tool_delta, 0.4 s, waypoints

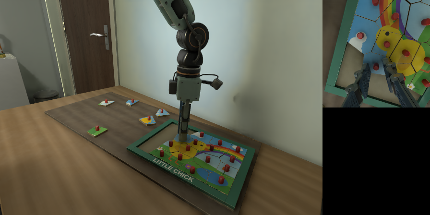R 80 292 475, 0 100 1, -1 1 -100, 28. Base. Camera 1061, 2 41 91, 100 -4 0

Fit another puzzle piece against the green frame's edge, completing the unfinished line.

R494491479500500500500 B500500500
